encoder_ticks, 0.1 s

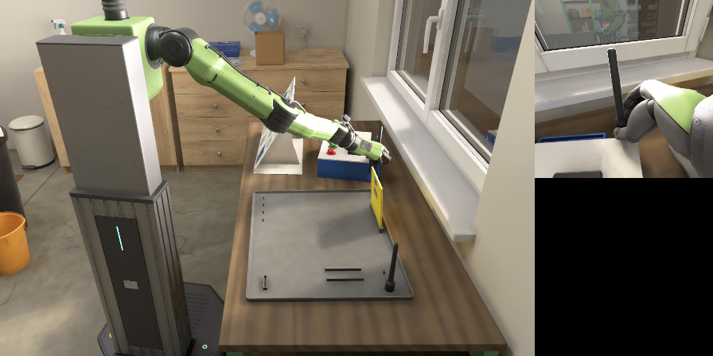R joints -6 56 52 -36 134, 358 -768 91, 56 -29 -78, -35 -93 9, 31, tips 16 24 124, 24 70 126, 6 70 125, -10 40 66. Torso joints 786. Base. Camera -1111 -653 825, 85 17 -49, 19 -98 -2
1984,2680,2644,1644,3575,31,16,24,124,24,70,126,6,70,125,-10,40,66,786,0,0,2048

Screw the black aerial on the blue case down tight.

1953,2693,2614,1776,3545,25,15,28,124,24,65,126,6,66,125,-10,40,66,786,0,0,2048
